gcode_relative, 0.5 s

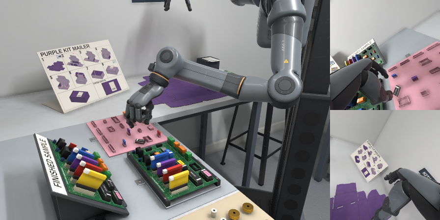R 508 -196 1239, 0 0 -100, 100 0 0, 96, tips 17 -13 122, 29 106 123, 6 107 125, -18 107 121. L 465 466 936, 3 1 -100, -57 -82 -2, 21, tips 17 -21 123, 26 -72 125, 6 -44 75, -13 -40 66. Base. Camera 159 1225 1342, 26 -88 -41, -96 -28 0

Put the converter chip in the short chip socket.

T2 G91 G1 X0.5 Y-1.1 Z0.2 A0.0 B0.0 C0.0 S46.7
T2 M100 (thumb) -0.1 20.1 1.0
T2 M100 (index) 2.3 -22.0 1.0
T2 M100 (middle) 0.0 -12.0 32.1
